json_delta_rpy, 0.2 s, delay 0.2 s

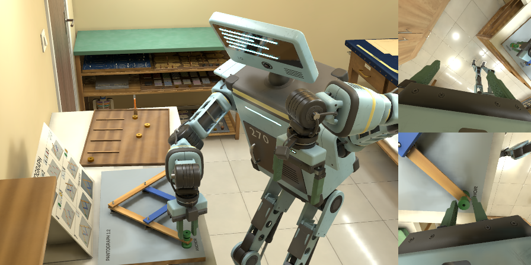R 530 89 69, 0 0 -100, -98 22 0, 33. L 452 418 389, 0 0 -100, 0 -100 0, 110. Base. Camera 1246 1062 1067, -54 -70 -47, -79 61 1

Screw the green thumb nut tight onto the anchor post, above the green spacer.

{"right": {"position": {"x": -0.1, "y": -0.4, "z": 0.2}, "rotation": {"roll": 0.0, "pitch": 0.0, "yaw": 24.2}}}
